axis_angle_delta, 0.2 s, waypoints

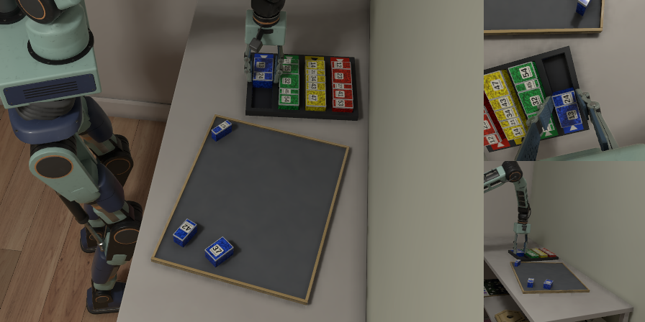R 503 -54 44, 0 0 -100, -95 30 0, 54. Base. Camera 113 -1249 1288, 17 59 -79, 97 -25 2

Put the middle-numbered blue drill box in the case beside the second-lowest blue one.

position: 0.0 0.0 0.4; rotation: -0.98 -0.17 0.00 0.1; gripper: 6.4
base: 0.0 0.0 0.0
